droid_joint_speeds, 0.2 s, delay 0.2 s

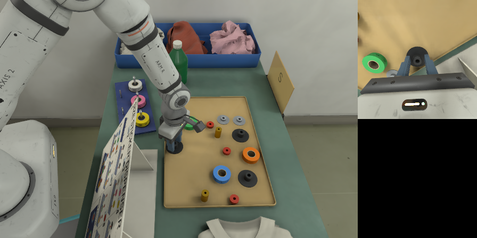R joints -11 43 115 -1 22 60, 525 86 25, 0 0 -100, -76 -65 0, 35. Torso joints 489. Base. Camera 365 -398 720, 22 62 -75, 95 -32 1

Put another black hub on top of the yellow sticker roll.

[0.00, 0.00, -0.01, 0.00, 0.00, 0.00, 0.72, 0.000, 0.000, 0.000, 0.00]
